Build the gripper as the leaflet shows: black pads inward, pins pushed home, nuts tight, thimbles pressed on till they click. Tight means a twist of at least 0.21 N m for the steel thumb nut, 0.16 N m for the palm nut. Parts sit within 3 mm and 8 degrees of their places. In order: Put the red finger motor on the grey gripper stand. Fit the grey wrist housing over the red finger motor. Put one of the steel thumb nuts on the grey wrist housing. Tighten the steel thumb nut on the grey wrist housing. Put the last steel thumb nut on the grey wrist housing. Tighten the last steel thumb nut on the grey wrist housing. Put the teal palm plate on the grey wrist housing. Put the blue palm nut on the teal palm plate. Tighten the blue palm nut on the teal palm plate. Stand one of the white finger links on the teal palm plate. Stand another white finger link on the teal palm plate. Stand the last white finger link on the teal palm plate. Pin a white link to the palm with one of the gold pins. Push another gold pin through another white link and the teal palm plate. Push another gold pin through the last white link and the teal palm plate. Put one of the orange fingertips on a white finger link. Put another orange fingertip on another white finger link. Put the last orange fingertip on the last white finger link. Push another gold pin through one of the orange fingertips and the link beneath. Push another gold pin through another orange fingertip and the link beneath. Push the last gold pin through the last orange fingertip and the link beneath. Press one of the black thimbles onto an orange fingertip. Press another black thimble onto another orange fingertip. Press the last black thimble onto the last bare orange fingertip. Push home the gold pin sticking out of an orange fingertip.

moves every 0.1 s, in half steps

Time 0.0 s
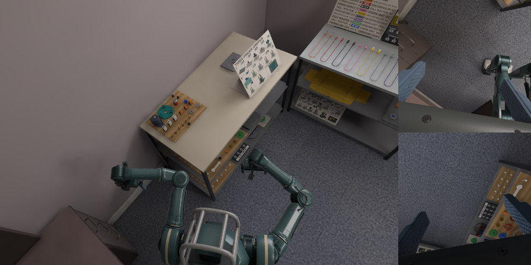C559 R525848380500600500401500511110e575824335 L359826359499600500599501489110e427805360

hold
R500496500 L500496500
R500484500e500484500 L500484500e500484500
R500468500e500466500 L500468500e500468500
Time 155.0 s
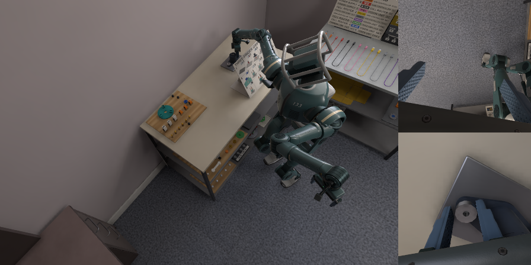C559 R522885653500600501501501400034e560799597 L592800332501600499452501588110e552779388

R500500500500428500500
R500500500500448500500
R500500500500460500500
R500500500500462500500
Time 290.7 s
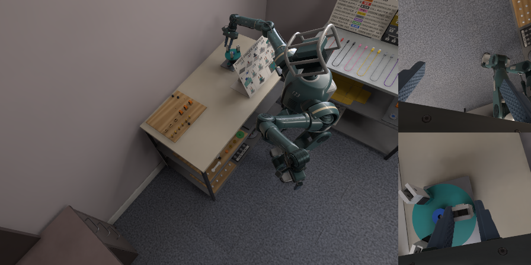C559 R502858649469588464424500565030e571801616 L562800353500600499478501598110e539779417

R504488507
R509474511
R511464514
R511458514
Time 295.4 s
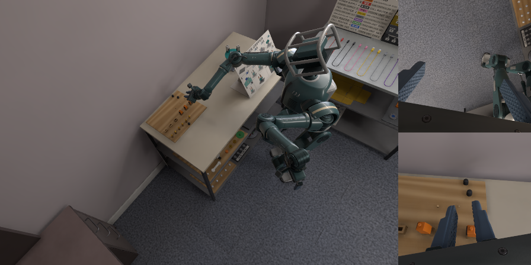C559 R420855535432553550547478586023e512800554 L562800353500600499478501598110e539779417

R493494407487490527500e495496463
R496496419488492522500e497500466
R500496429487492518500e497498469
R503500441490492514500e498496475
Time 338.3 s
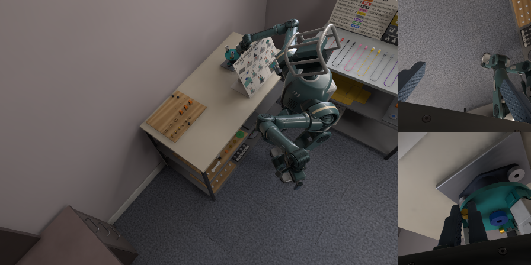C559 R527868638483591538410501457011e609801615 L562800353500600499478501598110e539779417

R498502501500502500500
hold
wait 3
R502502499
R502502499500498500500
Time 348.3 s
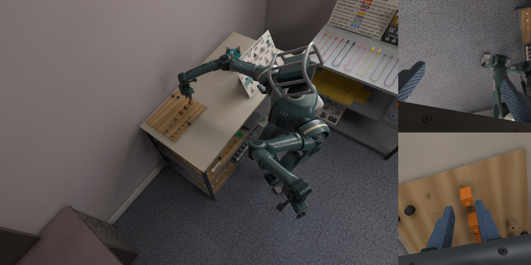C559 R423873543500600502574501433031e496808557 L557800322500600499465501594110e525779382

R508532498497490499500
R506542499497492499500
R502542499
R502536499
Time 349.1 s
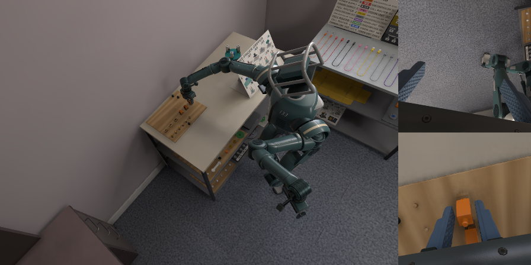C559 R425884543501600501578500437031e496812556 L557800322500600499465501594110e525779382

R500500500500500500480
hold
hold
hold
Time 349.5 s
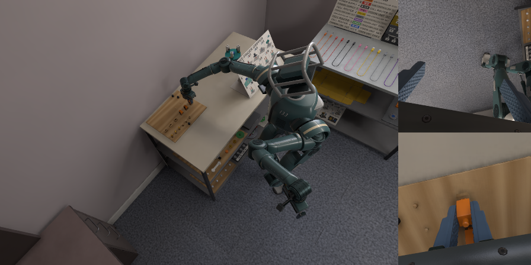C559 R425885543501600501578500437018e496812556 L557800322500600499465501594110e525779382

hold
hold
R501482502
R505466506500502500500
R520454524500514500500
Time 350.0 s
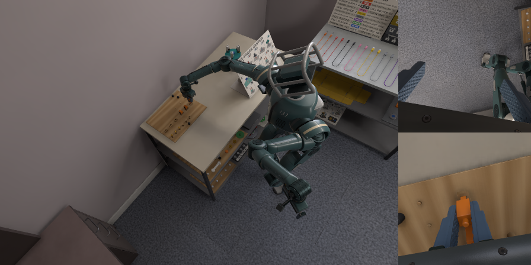C559 R425880544501600501577500436018e496811557 L557800321501600499465501594110e525779382

R539454542500528500500
R554454556500546500500
R562456564499560498500
R567460568499566498500
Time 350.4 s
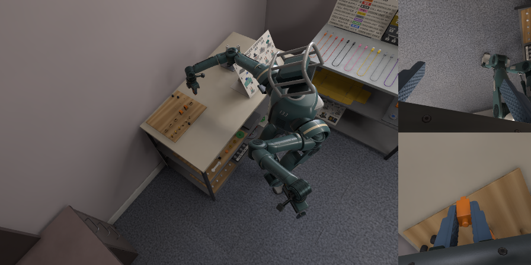C559 R437870556500600501549500413018e507806570 L557800322500600499465501594110e525779382

R568464572499568498500
R569466574500568500500
R572466575499566498500
R574466574499566498500
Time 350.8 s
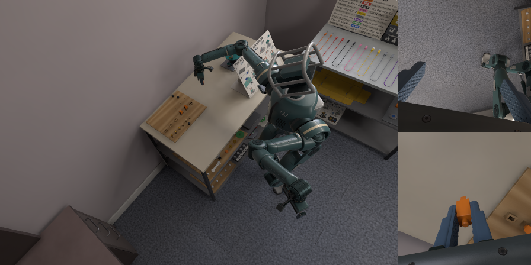C559 R452863572501600500501500400018e524802580 L557800322500600499465501594110e525779382

R573466577502568499500
R573468577502568499500
R573470577499566498500e574488521
R573472577500566500500e571494516
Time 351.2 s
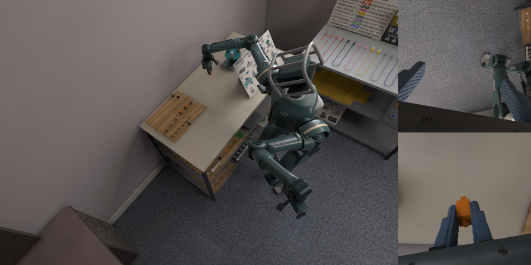C559 R468856588501600501453501412018e540798586 L557800322500600499465501594110e525779382

R573472579500566500500
R575474578500566500500
R574474576500568500500
R573476577502568499500
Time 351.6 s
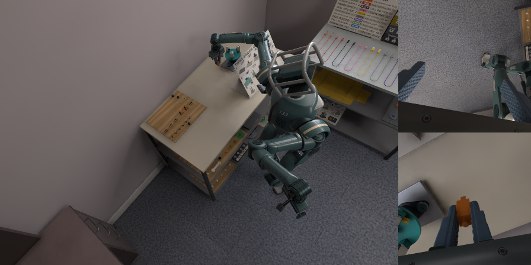C559 R484850604501600501416501446018e555796588 L557800322500600499465501594110e525779382

R573476577502566499500
R572480575500566500500e547500498
R572482575500566500500
R569488574500564500500
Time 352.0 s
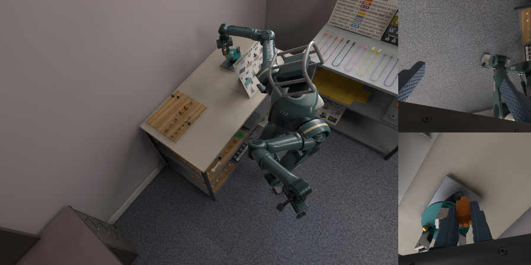C559 R498846618501600501401501486018e565795587 L557800322500600499465501594110e525779382

R565492569502558499500
R551502554502540499500
R536510536502522499500
R517510518
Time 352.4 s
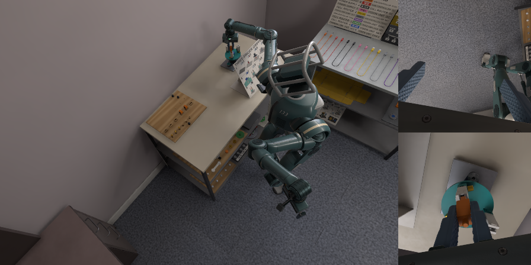C559 R510846630502600501402502518018e569794587 L557800322500600499465501594110e525779382

hold
R500500500500500500500
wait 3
R501500497
R500500496
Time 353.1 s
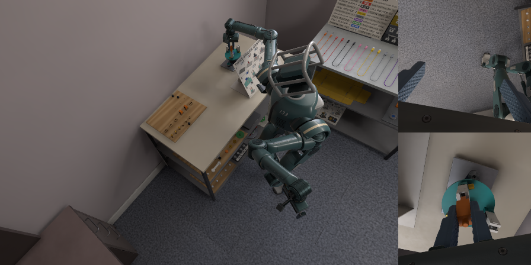C559 R510846630502600501402501518018e570794587 L557800322500600499465501594110e525779382

R500500496
hold
hold
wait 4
R501500502498500501500
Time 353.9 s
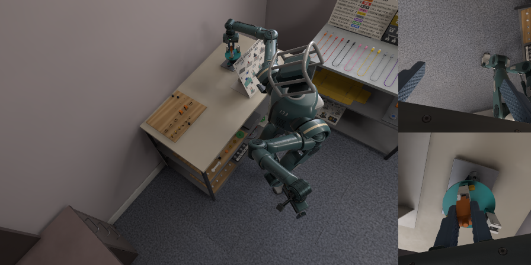C559 R510847630502600501402501518018e570794587 L557800322500600499465501594110e525779382

hold
R500500500
hold
hold
hold
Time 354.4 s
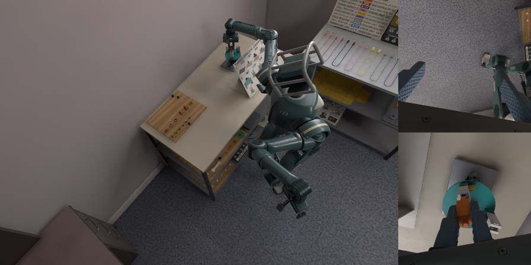C559 R510847630501600501402501518018e570794587 L557800322500600499465501594110e525779382

R500504500
R500510500
R500512500
R500512500
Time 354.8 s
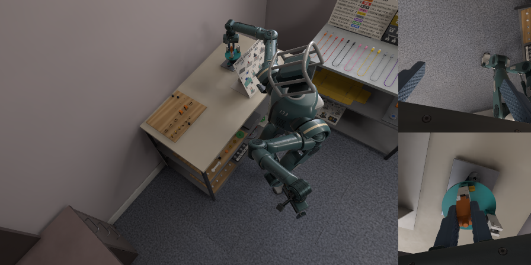C559 R510848630501600501402501518018e570795587 L557800322500600499465501594110e525779382

R500510500
R500510500
R500512500
R500512500
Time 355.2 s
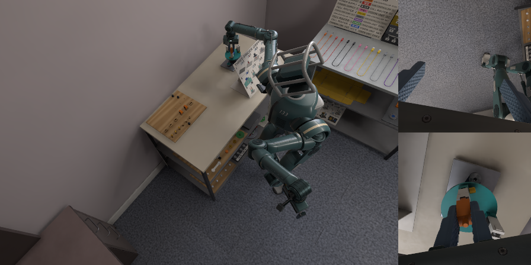C559 R510851630501600501402501518018e570795587 L557800322500600499465501594110e525779382

R500508500
hold
hold
R500500500500500500514
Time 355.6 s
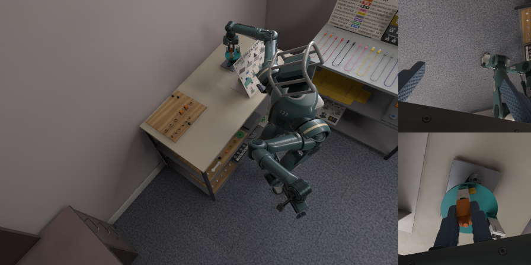C559 R510852630501600501402501518018e570796587 L557800322500600499465501594110e525779382

R500500500500500500509
hold
hold
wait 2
R500484500
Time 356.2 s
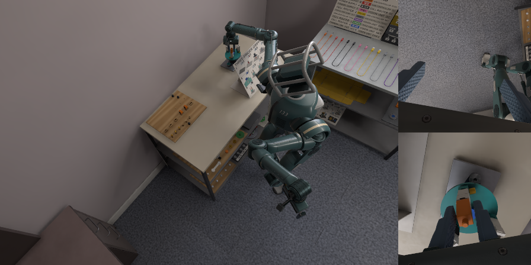C559 R510852630501600501402501518027e570796587 L557800322500600499465501594110e525779382

R500468500
R499460498
R494462492
R475472474500502500500
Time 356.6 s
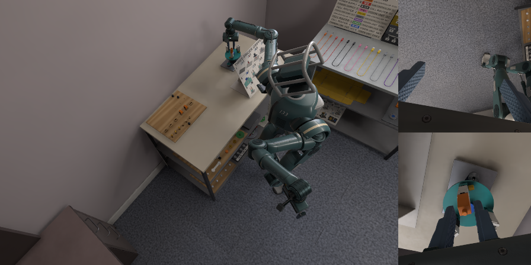C559 R509843629501600501402501518027e570794587 L557800322500600499465501594110e525779382

R452486452500506500500
R429500427500510500500
R418510412500512500504
R410516405500514500500e447510504
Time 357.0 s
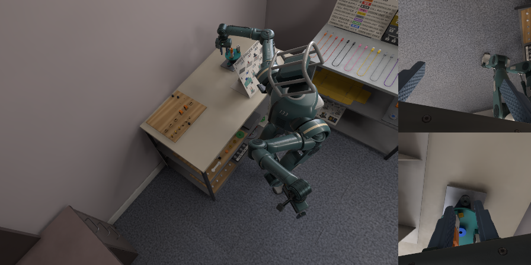C559 R493844613501600501403501525031e564793587 L557800322500600499465501594110e525779382

R409520403498514501500e440514503
R410522405498514501500e430516501
R410524405498514501500
R410526405500514500500
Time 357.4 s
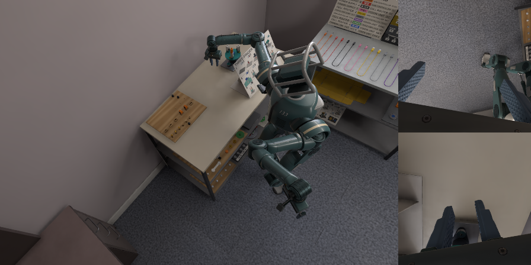C559 R476848595501600501406501534031e550796587 L557800322500600499465501594110e525779382

R411528407500514500500
R411530407498514501500
R411532407498514501500
R410532405501514502500
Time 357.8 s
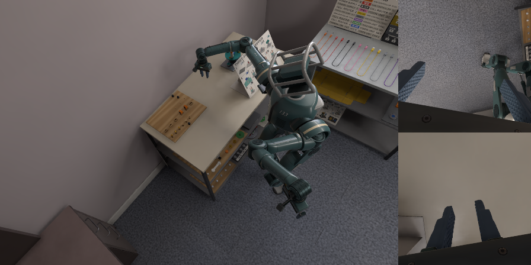C559 R455855573502600500411501545031e530799583 L557800322500600499465501594110e525779382

R411532407501514502500
R411534407499514503500
R414536408498514501500
R414538408500516500500e409520427
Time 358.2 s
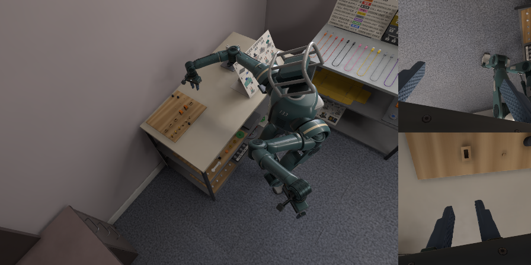C559 R436863553501600500416501554031e510805572 L557800322500600499465501594110e525779382

R414540409501514502500
R416542413501514502500
R425546422500512500500
R443542443501508502500
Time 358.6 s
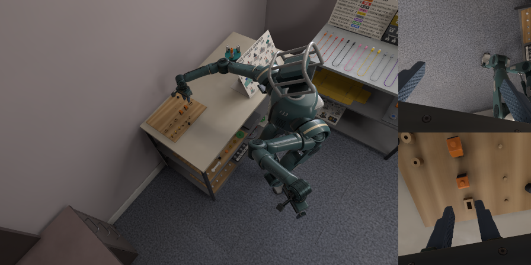C559 R419872535502600500422501562031e492810552 L557800322501600499465501594110e525779382

R466536465
R485520487
R494506496
hold
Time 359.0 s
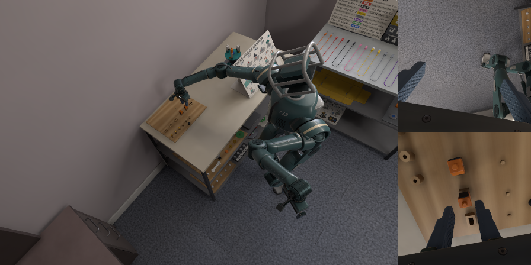C559 R416876532501600501422500563031e489812545 L557800322500600499465501594110e525779382

hold
hold
hold
R501500502
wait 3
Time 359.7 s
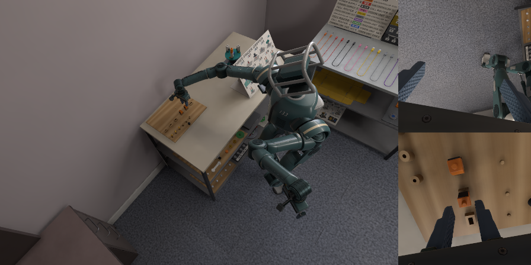C559 R416876533500600501422500563031e489812545 L557800322500600499465501594110e525779382

R498512501
R498526501501502497500
R500534500
R500534500
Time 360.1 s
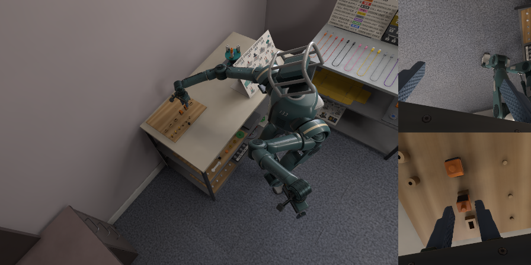C559 R416880533502600501423501563031e488814543 L557800322500600499465501594110e525779382

R500526500
R500518500
R500510500
hold
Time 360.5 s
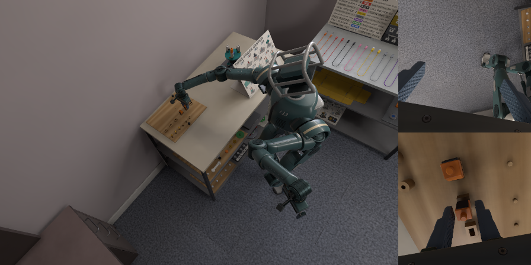C559 R416885533502600501423500563031e488816542 L557800322500600499465501594110e525779382

hold
R500498500500500500480
hold
hold
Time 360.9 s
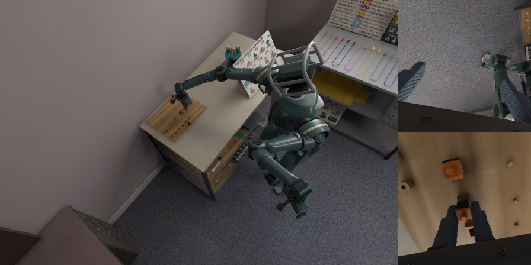C559 R416885533502600501423500563018e488816542 L557800322500600499465501594110e525779382

hold
hold
hold
R501484502
R503468507500498500500
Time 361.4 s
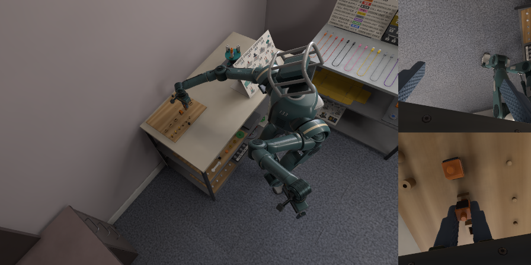C559 R416882533501600501423500563018e488815542 L557800322501600499465501594110e525779382

R518456525500494500500
R538454549500486500500e533474571
R554454574500474500500e552470590
R566454591499464498500e564470592
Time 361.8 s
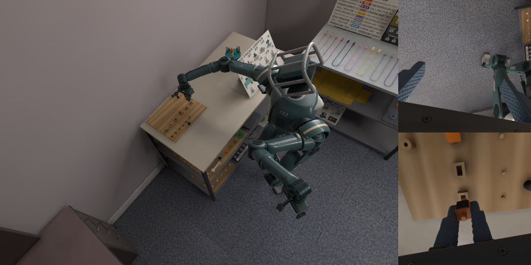C559 R425873545501600502414500552018e495810556 L557800322501600499465501594110e525779382

R573456596499460498500
R574460598499458498500
R574464600499460498500
R573464601499460498500
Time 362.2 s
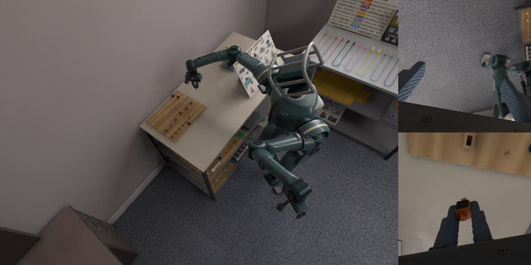C559 R440864566501600501403501524018e511805573 L557800322500600499465501594110e525779382

R575464602499460498500
R574466600499460498500
R575468602500462500500
R573468601500462500500
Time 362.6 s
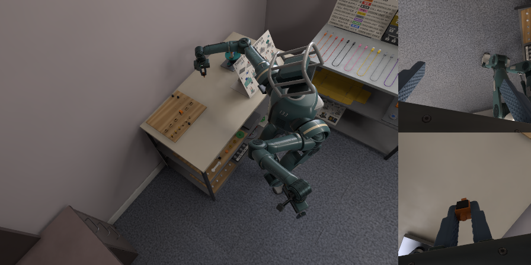C559 R457857587501600501400501495018e528800582 L557800322500600499465501594110e525779382

R574468603502460499500
R573470601501460497500
R575472602499460498500
R575474602500460500500e547492511
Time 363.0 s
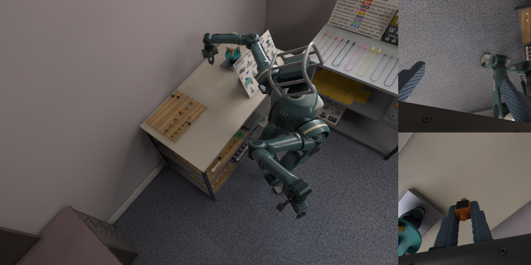C559 R470851606502600501405502470018e541796586 L557800322500600499465501594110e525779382

R576474604502460499500e541496508
R575476602502460499500e531498506
R576478604501458497500
R575480602499458498500
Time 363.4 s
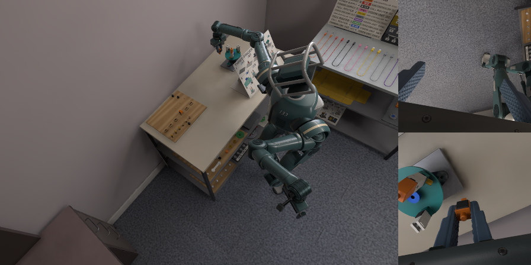C559 R489845630502600501420502440018e549795587 L557800322500600499465501594110e525779382

R572486599500460500500
R567492593502466499500
R550502570502476499500
R532512545502488499500
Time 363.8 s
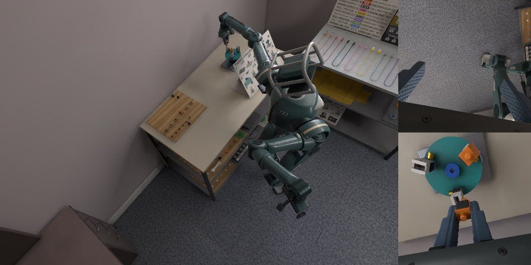C559 R502844647502600500434501425018e545795587 L557800322500600499465501594110e525779382

R514510522502494499500
R503504507502498499500
hold
hold
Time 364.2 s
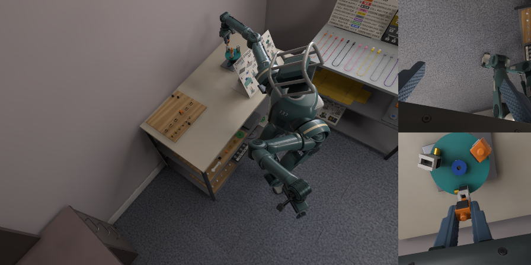C559 R503845649502600501435502424018e544796587 L557800322500600499465501594110e525779382

R500500500
hold
R500502500
R500506500
R503508501
hold
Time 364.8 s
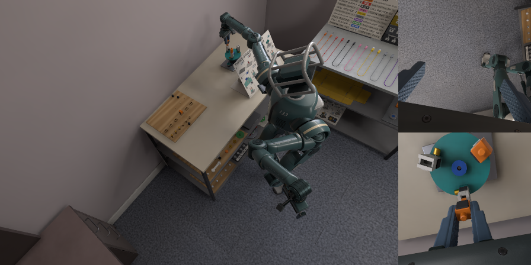C559 R503846649502600501435502424018e544796587 L557800322500600499465501594110e525779382

hold
hold
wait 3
R498500501499500503500
hold
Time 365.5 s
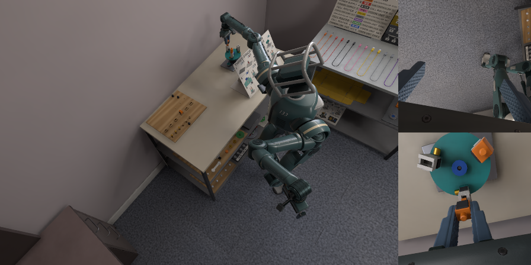C559 R503846649501600501435501424018e544796587 L557800322500600499465501594110e525779382

hold
R499500498
hold
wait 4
R502500499
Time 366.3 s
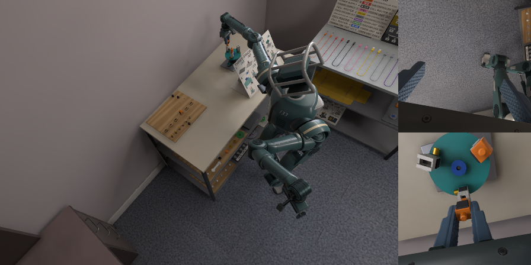C559 R503846649501600501435501424018e544796587 L557800322500600499465501594110e525779382

hold
hold
hold
R500502500
R500506500
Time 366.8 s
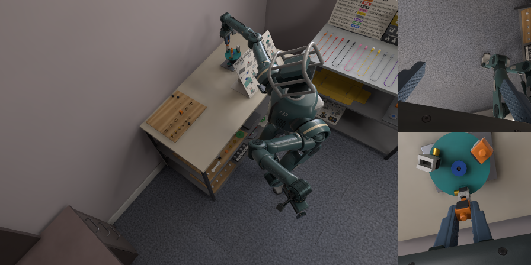C559 R503846649501600501435501424018e545796587 L557800322500600499465501594110e525779382

R500510500
R500512500
R501516502
R501502502
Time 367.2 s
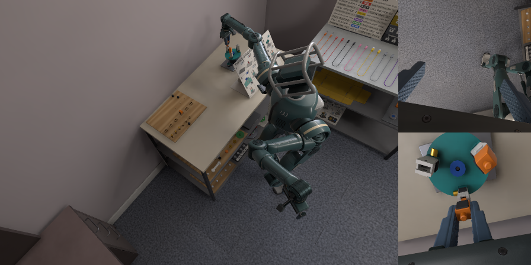C559 R503847649500600501435501424018e545796587 L557800321500600499465501594110e525779382

hold
hold
hold
hold
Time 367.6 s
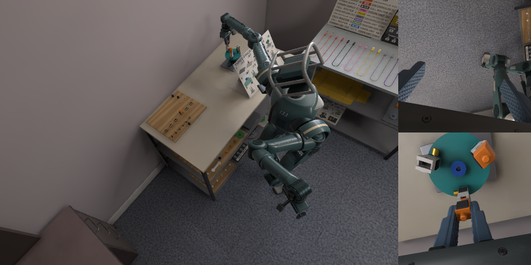C559 R503847649501600501435501424018e545796587 L557800321500600499465501594110e525779382

hold
hold
hold
R501500502
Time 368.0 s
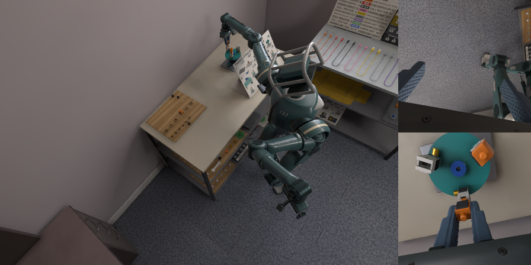C559 R503847649501600501435501424018e545796587 L557800321500600499465501594110e525779382

R501496502
hold
hold
hold
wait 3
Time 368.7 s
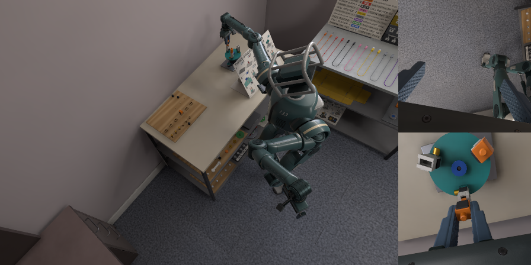C559 R503847649501600501435501424018e545796587 L557800322500600499465501594110e525779382

R501500497
hold
hold
hold
R498498501
